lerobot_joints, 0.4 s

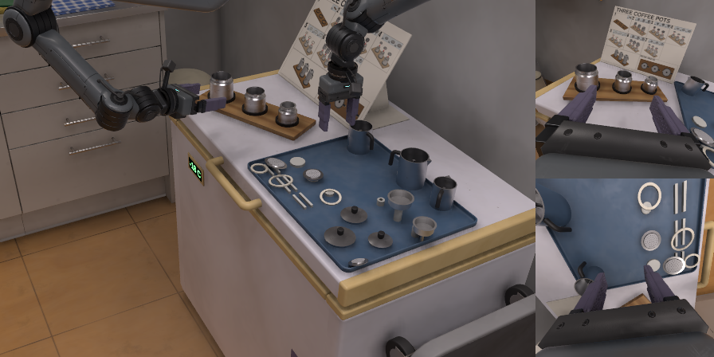R joints 55 76 -106 128 -51 -36 90, 211 -329 132, 0 0 -100, -65 76 0, 65. L joints 11 31 -109 95 71 -6 -153, 264 21 120, 84 -50 -23, -51 -86 0, 94. Torso joints 614. Base. Camera -1231 -519 951, 80 20 -57, 26 -97 3
{"right_j1.pos": 54.9, "right_j2.pos": 75.7, "right_j3.pos": -106.4, "right_j4.pos": 128.2, "right_j5.pos": -50.7, "right_j6.pos": -35.8, "right_j7.pos": 90.1, "right_grip.pos": 69, "left_j1.pos": 11.2, "left_j2.pos": 30.6, "left_j3.pos": -109.3, "left_j4.pos": 94.6, "left_j5.pos": 71.1, "left_j6.pos": -6.0, "left_j7.pos": -152.5, "left_grip.pos": 100, "t1.pos": 614.3, "forward.pos": 0.0, "left.pos": 0.0, "turn_left.pos": 0.0}

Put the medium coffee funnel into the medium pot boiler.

{"right_j1.pos": 46.3, "right_j2.pos": 96.5, "right_j3.pos": -111.8, "right_j4.pos": 130.0, "right_j5.pos": -29.5, "right_j6.pos": -31.5, "right_j7.pos": 61.7, "right_grip.pos": 69, "left_j1.pos": 11.2, "left_j2.pos": 30.6, "left_j3.pos": -109.3, "left_j4.pos": 94.6, "left_j5.pos": 71.2, "left_j6.pos": -6.0, "left_j7.pos": -152.6, "left_grip.pos": 100, "t1.pos": 614.2, "forward.pos": 0.0, "left.pos": 0.0, "turn_left.pos": 0.0}
